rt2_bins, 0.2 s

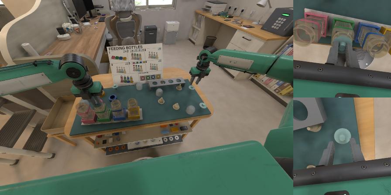R 612 -437 805, 1 0 -100, -6 -100 0, 35. L 472 195 877, 1 1 -100, -5 -100 -1, 17. Base. Camera 131 -13 1278, 64 -10 -76, -15 -99 0

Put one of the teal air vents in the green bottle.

0 128 128 120 128 128 128 175 128 128 128 127 129 128 179 128 128 128
